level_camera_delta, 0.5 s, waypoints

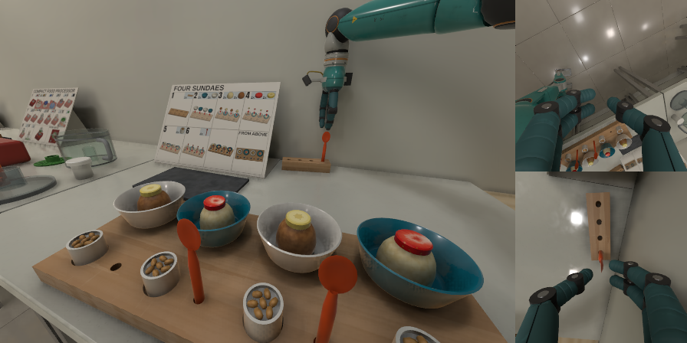R 208 72 563, 1 100 1, 17 -1 99, 21, tips 0 -20 146, 12 19 147, -12 19 146. L -399 -89 -205, -6 98 20, -63 -20 75, 15, tips 0 17 145, 12 -16 146, -12 -16 147. Base. Head -40 22. Camera 222, 0 37 93, 100 0 0

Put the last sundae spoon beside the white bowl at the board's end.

R500500500500500500501t500499500i500500500m500500500 L469487470502457501501t500500500m500500500 B500500500
